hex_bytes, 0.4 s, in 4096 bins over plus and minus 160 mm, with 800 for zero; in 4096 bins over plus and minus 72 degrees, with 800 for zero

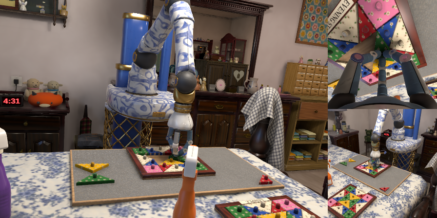R 82 340 942, -1 100 -1, 70 0 -71, 6, tips 0 -12 146, 9 5 146, -10 5 145. Base. Camera 388, 2 20 98, 99 -10 0

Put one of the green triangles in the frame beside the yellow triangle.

81E80883A800800800FFF800800800800800800800800800800800800
